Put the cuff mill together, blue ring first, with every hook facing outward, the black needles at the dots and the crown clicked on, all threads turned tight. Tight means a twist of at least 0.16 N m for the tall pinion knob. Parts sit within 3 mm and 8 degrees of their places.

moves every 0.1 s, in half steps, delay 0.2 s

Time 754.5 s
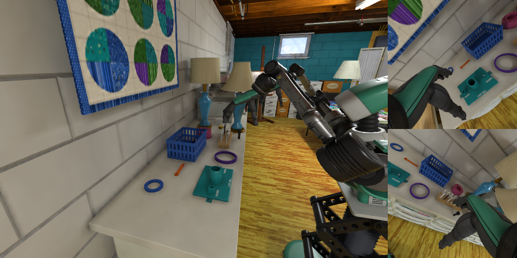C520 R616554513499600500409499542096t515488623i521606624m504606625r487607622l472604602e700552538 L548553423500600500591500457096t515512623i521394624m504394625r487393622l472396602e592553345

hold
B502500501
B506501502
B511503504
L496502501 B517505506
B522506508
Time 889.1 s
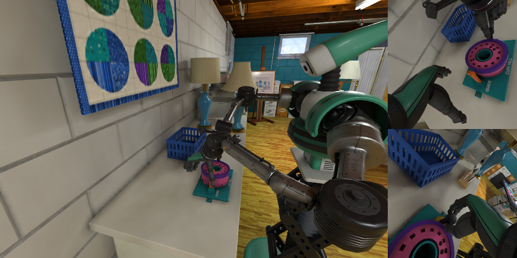C520 R531610458500600500511500599028t516526624i524567626m506568626r490542556l478542551e573540499 L509604401500600500556500417096t515517620i521389622m504388623r488388618l472391599e569563312

Rt500498500i499503500m500503500
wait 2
Rr500499504l500499501
R501500502500488500500t499499500m500499499r500499503l501498505
R501500502500462500500r500499507l500499504
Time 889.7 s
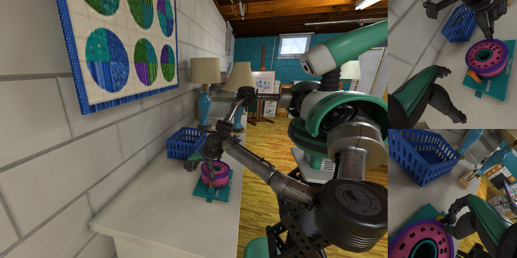C520 R531610458500600500510500599033t516523624i524571626m506572626r490541556l478542551e573540499 L509604401500600500556500417096t515517620i521389622m504388623r488388618l472391599e569563312

R501498502500434500500l501499506
R503498501498410501500r500500503e521466544
R503498501498396501500r500500502l501499504
R504500502500392500500r500500502l500500502e539464568
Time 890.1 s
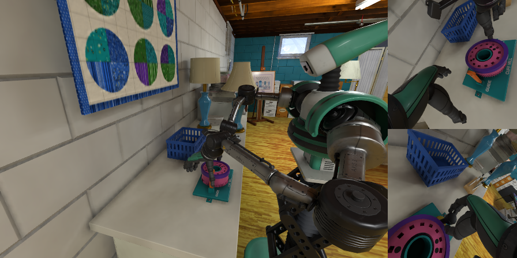C520 R531610458500600500468500595033t515523624i524571626m506571625r490540563l479539558e575536505 L508604401500600500556500417096t515517620i521389622m504388623r488388618l472391599e569563312

R502498503500392500500l500500501
R504500502497392499500r500500502e557474572
R501500502497392499500
R501498502498392501500e565486567
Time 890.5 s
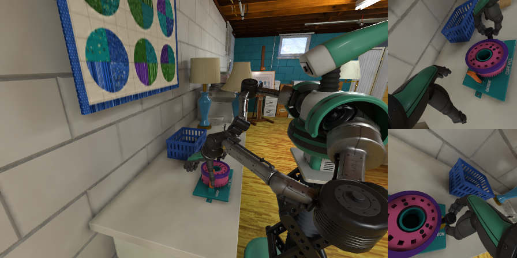C520 R532610458500600500410500544034t515522624i524571626m506571625r491540565l479539559e585530520 L509604401500600500556500417096t515517620i521389622m504388623r488388618l472391599e569563312

R501498504498394501500
R502500503497398499500i500499499e547482536
R499502503497406499500e526460509
R498500501497424499500
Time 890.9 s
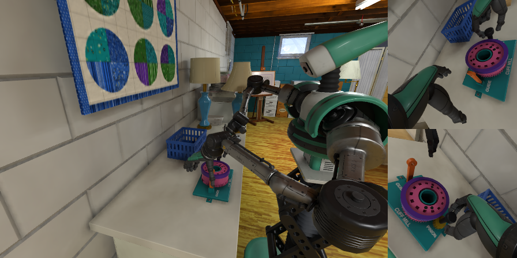C520 R532610459500600501403501477034t515522624i524572626m506571625r491540566l479539559e597526531 L509604401500600500556500417096t515517620i521389622m504388623r488388618l472391599e569563312

R497498502497442499500m500499500
R496496501498450501500i500497500e505518511
R497498502498448501500e505568525
R499502503500438500500i500499500
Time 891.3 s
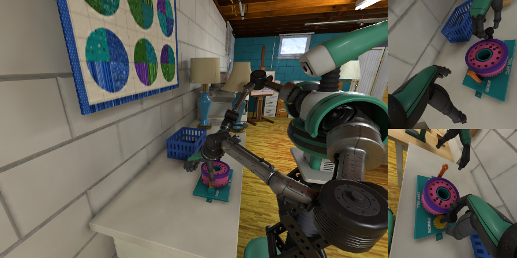C520 R531610458500600500430500428034t515522624i524571625m506571625r491540566l479539559e598522530 L508604401500600500556500417096t515517620i521389622m504388623r488388618l472391599e569563312

R499500503500428500500i500501500
R498500501498418501500
R499500498498406501500
R499500498498396501500e445544453
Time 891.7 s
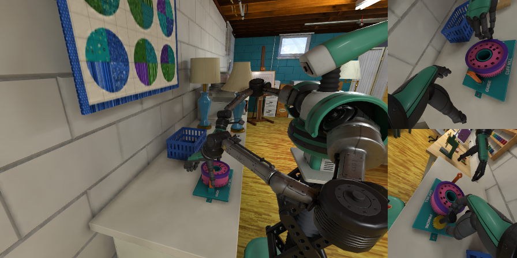C520 R531610459500600501465501406034t515522624i524572625m506571625r491540566l479539559e597538533 L509604402500600500556500417096t515517620i521389622m504388623r488388618l472391599e569563312

R499500498500392500500i500499500
R497500499500390500500e431516421
R499500498500390500500
R499500498500390500500
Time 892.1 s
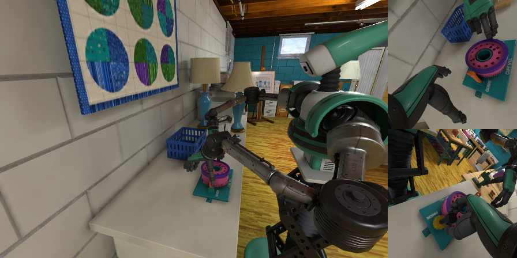C520 R531610459500600500547500412034t515522624i524571625m506571625r491540566l479539559e584545521 L509604401500600500556500417096t515517620i521389622m504388623r488388618l472391599e569563312

R499500498501390502500e450498410
R499500498501390502500
R498498501504392502500e470484426
R500500500504396502500
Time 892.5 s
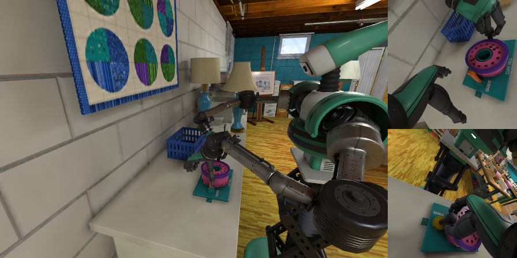C520 R531610458500600498593499462034t515522624i524571625m506571625r491540566l479539559e574546503 L508604401500600500556500417096t515517620i521389622m504388623r488388618l472391599e569563312

R498500501504410502500
R498500501503430501500e493482473
R499498503503462501500
R499498503501488502500
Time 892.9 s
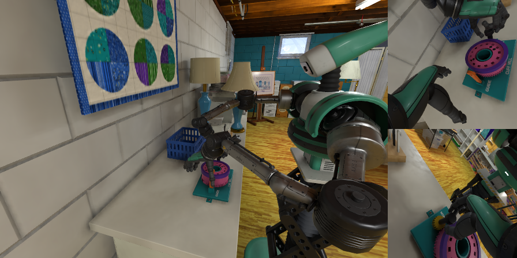C520 R531610458501600499595500530034t515522624i524571625m506571625r491540566l479539559e571543494 L509604401500600500556500417096t515517620i521389622m504388623r488388618l472391599e569563312

R500500500
hold
Rt500504500i500496500m500496500
Rt500505500i500495500m500495500
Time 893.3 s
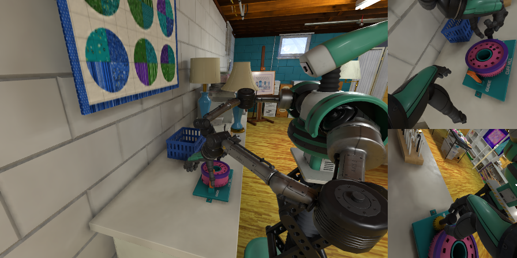C520 R531610458500600500592500540033t515522624i524571625m506571625r491540566l479539559e571543493 L509604401500600500556500417096t515517620i521389622m504388623r488388618l472391599e569563312

Ri500495500m500495500
Rt500504500i500499500m500501500
Rt500506499i499496499m500497499r500500499
Rt501516496i499491498m500491497r500500497l500500498
Rt503526491i498486496m500486495
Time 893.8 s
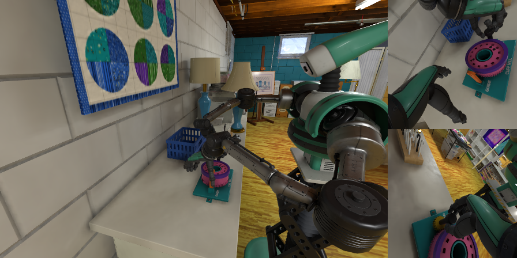C520 R531610458500600500592500540026t515527624i524567626m506568625r491540566l479539559e571543493 L509604401500600500556500417096t515517620i521389622m504388623r488388618l472391599e569563312

Rt503526490i498485495m499486494r500500497l501500497
R500500500500508500500t503527490i498485495m499485494r500500497
R500498500500532500500l501501498
R498498501500562500500r499500497l500500498
R499500503500588500500l500500498e511514536
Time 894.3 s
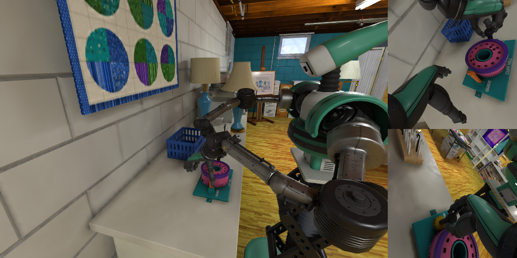C520 R531610458500600500595500531023t515529624i524566625m506567625r491540562l479540556e571543494 L509604401500600500556500417096t515517620i521389622m504388623r488388618l472391599e569563312

R499500503500602500500r500500497l500500498
R499498503500608500500e527506571
R499500503500610500500r500501498l500501498
R499500503500610500500e550498590
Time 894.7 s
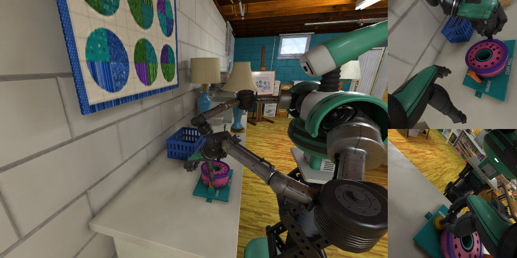C520 R531610458500600500593500463023t515529624i524566625m506567625r490540559l479540553e575546504 L509604401500600500556500417096t515517620i521389622m504388623r488388618l472391599e569563312

R499498503500610500500
R499500503500612500500r500501499l500501499e566488588
R501500504500612500500
R501498504501610502500e567470568
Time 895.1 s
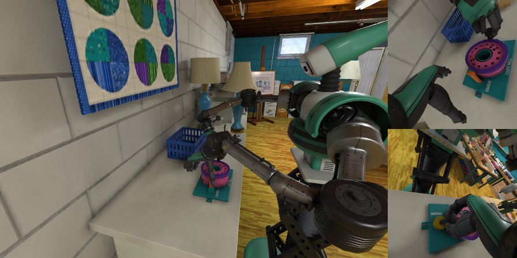C520 R531610459500600501548500412023t515529624i524566625m506567625r490541557l479541552e586545522 L509604401500600500556500417096t515517620i521389622m504388623r488388618l472391599e569563312

R502500503501606502500i497485495r499501499
R502500503499592503500e540444530
R501500504499578503500
R501500504500570500500e510422493
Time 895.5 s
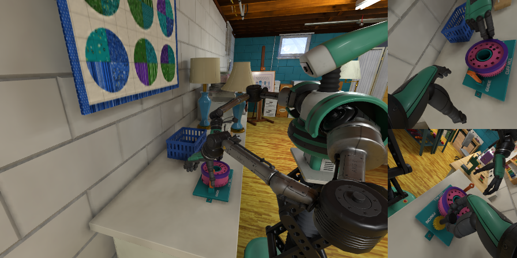C520 R531610458501600501473501404023t515529624i524566625m506567625r490542556l478542551e597537533 L509604401500600500556500417096t515517620i521389622m504388623r488388618l472391599e569563312

R501500504502564499500e501428484
R503500505502558499500e500462490
R504500502502556499500e508506509
R504502502503562501500e507544517
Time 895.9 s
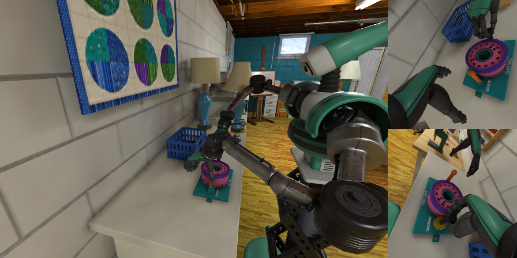C520 R531610458501600500427500431023t515529624i524566625m506567625r490542556l478542551e598525532 L509604401500600500556500417096t515517620i521389622m504388623r488388618l472391599e569563312

R504502502503580501500e495562511 Le501506502
R502500503503598501500
R501500502503608501500
R501500502503610501500e436520442
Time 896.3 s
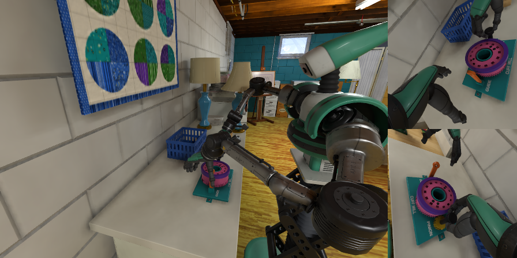C520 R532610458501600500404501471023t516529624i524567625m505567625r490542556l478542551e597534533 L508604401500600500556500417096t515517620i521389622m504388623r488388618l472391599e570564312

R501500502503610501500
R501500502503606501500e434510426
R503500501502592499500t501526490i498484495m500486495r500501500e446502428 Le499496498
R501500502502576499500
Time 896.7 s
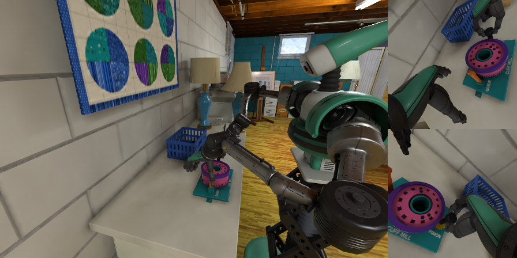C520 R531610458500600499412500548023t516529624i524566625m506567625r490542556l478542551e584538520 L508604401500600500556500417096t515517620i521389622m504388623r488388618l472391599e569564312

R501500502502564499500
R503500501502558499500
R504500502502556499500e479506459
R504500502501554497500e482492464
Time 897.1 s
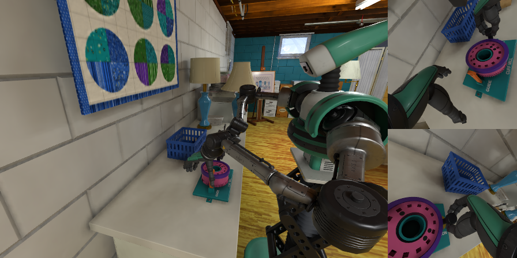C520 R531610458499600500449500586023t512528624i525565625m506567625r490543556l478542551e577541509 L508604401500600500556500417096t515517620i521389622m504388623r488388618l472391599e569563312

R504500502499552498500t508527490i497487496m499485494
R506500501500552500500e488508472
R506500501500550500500t512527490i497488496m499484494e490504475
R506500501499544498500e491494477
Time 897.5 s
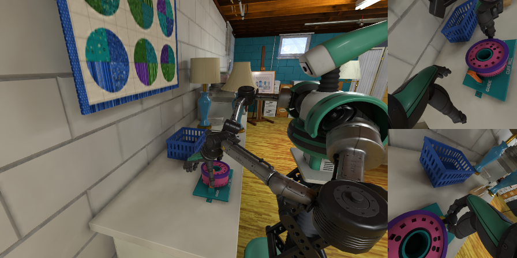C520 R530610458500600500485500599022t509529623i525563625m507568625r490543556l478542551e574541502 L508604401500600500556500417096t515517620i521389622m504388623r488388618l472391599e569563312

R506500501499528498500t514527490
hold
Rt516528490
hold
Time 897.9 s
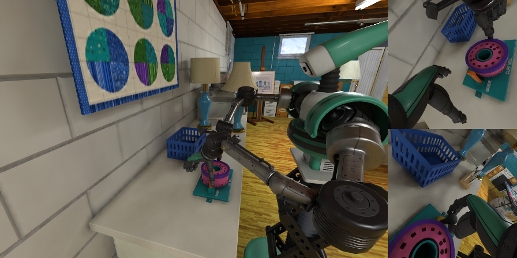C520 R531611458499600501510499600022t507529623i525563625m507568625r490543556l478542551e573541499 L508604401500600500556500417096t515517620i521389622m504388623r488388618l472391599e569563312

R506500501499504498500t518528490i496487496
R504500499499512498500e499496496
R504500499499518498500t519528489m499484493e496488488
R504500499500522500500e498486489
R504500499500524500500t521529489i496487495
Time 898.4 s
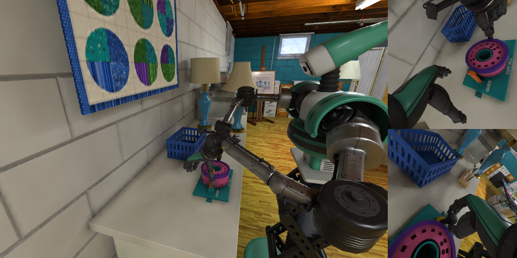C520 R531610458500600501516499599022t507529623i525563625m507568626r490543556l478542551e572539498 L508604401500600500556500417096t515517620i521389622m504388623r488388618l472391599e569563312

R506500501499522498500e499492491
R506500501499520498500
Rm498482493
hold
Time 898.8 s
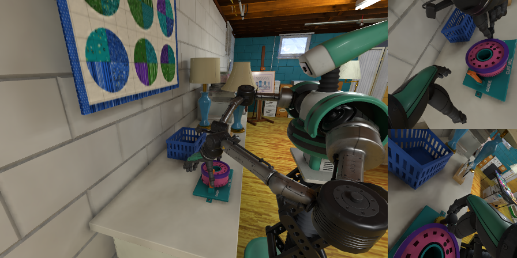C520 R530610458500600501529499596022t510529624i525562625m508569626r490543556l478542551e572538495 L508603401500600500556500417096t515517620i521389622m504388623r488388618l472391599e569563312

Rt507525490m498482492
Rt490512495i498493497m499487495
R509498489497500499500t489505499i499492498m499487496
Rm500487496
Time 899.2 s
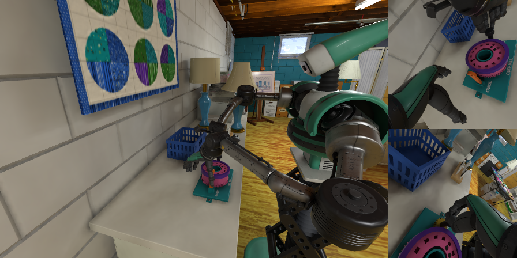C520 R530611460500600501532499595000t529550617i522557623m506563624r490543556l478542551e572538495 L508604402500600499556500417096t515517620i521389622m504388623r488388618l472391599e569563312

R509496489t491505499m500488495
R503488498t490495502i500499499m500495497r500499502l500500501
R498478504497496499500t490478506i500511501m499506499r500499503l500499503
R498466504498486501500t488469507i501519502m500514501r500498508l501498505
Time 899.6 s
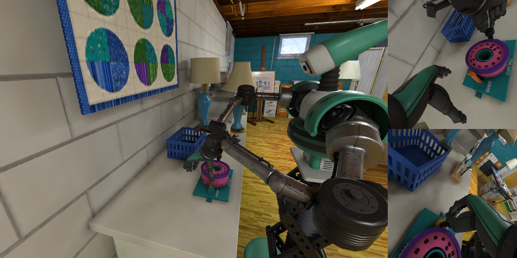C520 R530610460501600501532499595000t527548618i523557624m506561624r490542557l478542552e572538496 L508604402500600500556500417096t515517620i521389622m504388623r488388618l472391599e569563312

R502462499498476501500t488469506m500515502r500499505l500499504
R502468499498474501500t488475502
R498474501500478500500t496492500m500502500r500500502l500500502e506472508
R499482503500486500500t500500499
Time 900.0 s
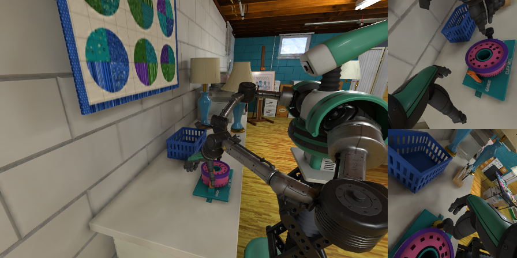C520 R530602460500600500518500598047t513514625i524575626m506576626r490541563l478540557e573533499 L509604401500600500556500417096t515517620i521389622m504388623r488388618l472391599e570563312

R498490501500492500500t502504500r500500502l501500502
Rr500500502
hold
Rl500499501
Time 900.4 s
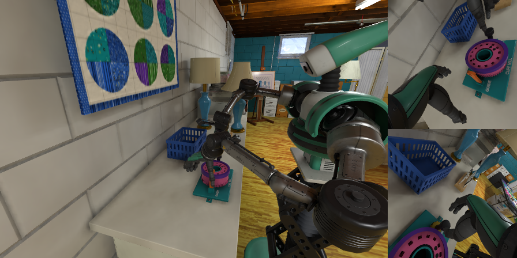C520 R529601460500600500513500599044t515517625i524576626m506576625r490540566l479540559e574530499 L509604401500600500556500417096t515517620i521389622m504388623r488388618l472391599e569563312

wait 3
Rt500496501i499506501m500495497
Rt500487501i496516501m499479485
Rt500478500i495524500m499473470
Rt501476498i494522497m500476457
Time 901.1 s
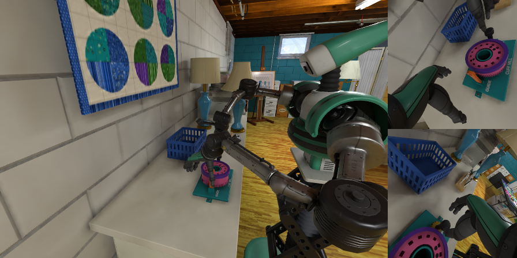C520 R529601460500600500513500599048t515512626i523583627m506567620r490540566l478539560e574531499 L509604401500600500556500417096t515517620i521389622m504388623r488388618l472391599e569563312

Ri495513496m501488467
Rt500492498
Rm500499494
Rm500500497
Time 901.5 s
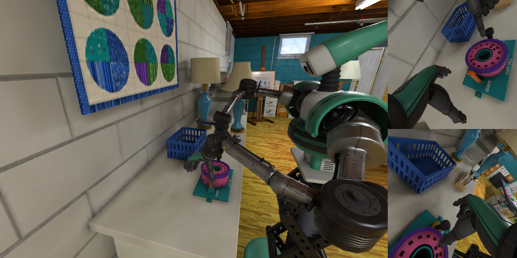C520 R529601460500600500513500599069t515488623i516601625m506543576r490540566l478539560e574531499 L509604401500600500556500417096t515517620i521389622m504388623r488388618l472391599e569563312

R502498503500498500500t500503501i499497500 L499498496
R507498517500490500500t500509501i499492500 L493498473
R514500534500480500500t500511501i499491500 L485500443
R522500560500470500500t500512500i500493499e534462557 L474498406
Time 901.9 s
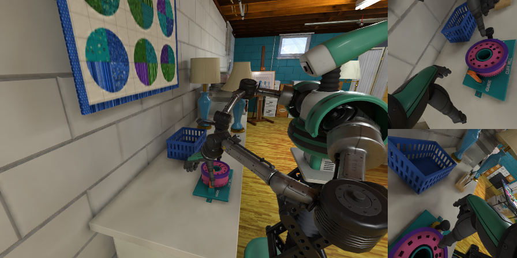C520 R530601463500600500508500600060t515494624i515594626m506543574r490540566l478539560e574530501 L507604398500600500556500417096t515517620i521389622m504388623r488388618l472391599e570562311

R530498582500458500500t500512500i500492499e553450577 L468498379
R537496603500448500500t500513500i500490500e579458604 L463496365
R544498616499440498500t500513500i500488500e604482623 L462496364
R546500624499436498500t500511500i500488500e631500626 L461498366
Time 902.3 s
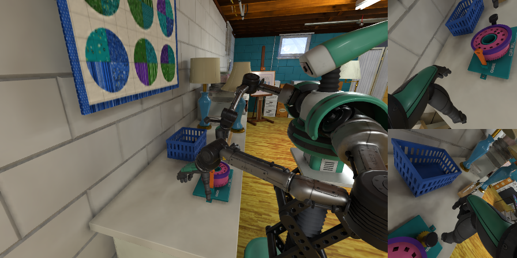C520 R537600481499600500475500597039t515510624i515583625m506543574r490540566l478539560e585522517 L500603372499600500556500417096t515517620i521389622m504388623r488388618l472391599e579550303

R546498624500436500500t500510500i500488500 L464498374
R545498622500436500500t500509500i500488500 L474500399
R544498620500438500500t500509500i500492500 L480498426
R546500619501438502500t500510500i500494500 L489500456
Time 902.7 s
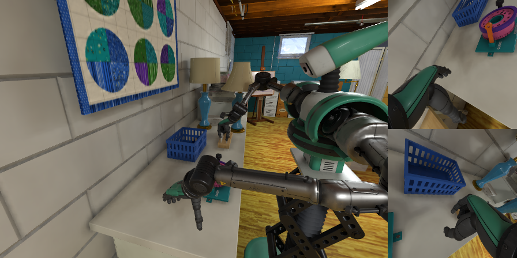C520 R545600503500600500438500579021t515521624i515570626m506543574r490540566l478539560e617525542 L494603350499600500556501417096t515517620i521389622m504388623r488388618l472391599e583543301

R544500616501438502500t501503499i501494499r500500499l501500500 L494500477
R540500604501444502500t501511497i502484496m500500498r500500497l501500498 L499500491
R533502589501454502500t500502500i500499500m500500501r500499500l501500500e608564481
R524506566502468499500t500507498i500494498m500500499r500500499l500500499e566528483
